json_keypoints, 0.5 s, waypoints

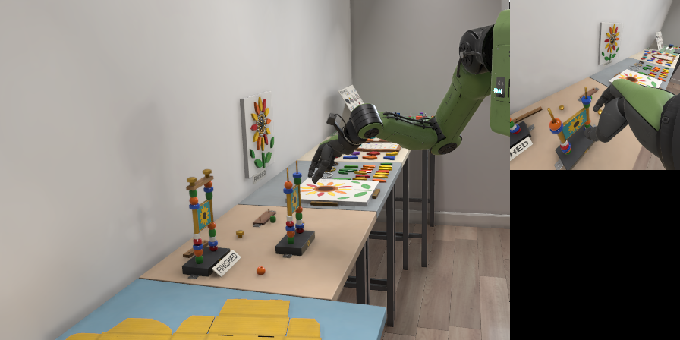R 425 -409 202, 53 -3 -85, -1 -100 3, 23, tips 15 20 124, 15 74 126, 6 43 70, -10 41 63. Base. Camera 724 994 554, -10 -97 -22, -99 11 -6
{"arm": {"points": [362.1, -405.1, 303.6, 425.3, -387.2, 200.9, 425.1, -430.7, 202.4], "thumb": [15.0, 20.1, 124.5], "index": [15.4, 73.7, 125.6], "middle": [6.3, 43.4, 70.2], "ring": [-9.8, 40.9, 63.2]}, "base": [0.0, 0.0, 0.000]}

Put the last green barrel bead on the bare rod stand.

{"arm": {"points": [369.4, -500.4, 254.2, 429.5, -500.3, 147.9, 421.7, -544.6, 153.1], "thumb": [15.0, 18.7, 124.4], "index": [15.5, 74.6, 125.6], "middle": [6.0, 43.5, 73.6], "ring": [-9.8, 39.8, 66.0]}}
